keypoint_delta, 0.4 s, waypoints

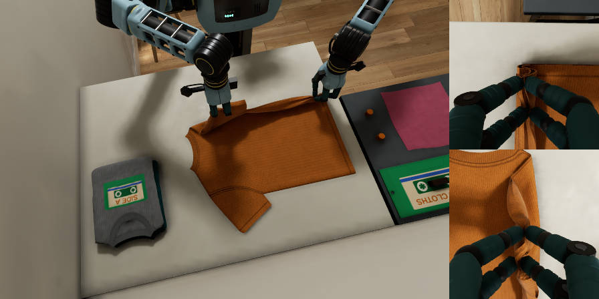R -41 639 373, 0 100 0, -22 0 98, 0, tips 19 -7 131, 19 8 131, -19 3 131, -19 -14 130. L 293 708 461, 0 100 1, 21 1 -98, 0, tips 19 7 131, 19 -8 132, -19 -2 131, -19 13 130. Base. Camera 754, -4 93 35, 100 4 0

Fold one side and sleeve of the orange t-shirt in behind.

R508536462500500499500500499t500529480i500459465m500462464r500540469 L503508487501500500501500500t500471481i500542464m500538466r500460470
